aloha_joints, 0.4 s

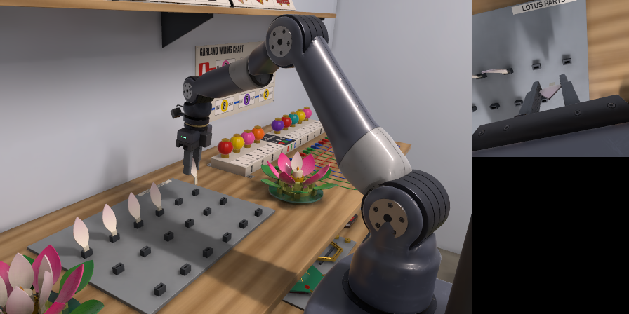R joints 13 51 59 3 64 -23, 638 -128 113, 11 2 -99, 15 -99 0, 34. Torso joints 470. Base. Camera -26 664 525, 51 -79 -34, -83 -56 4
[0.234, 0.886, 1.032, 0.044, 1.123, -0.400, 0.31, 0.470, 0.000, 0.000, 0.000]

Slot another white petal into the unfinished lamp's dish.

[0.433, 0.751, 1.175, 0.107, 1.148, -0.978, 0.27, 0.470, 0.000, 0.000, 0.000]
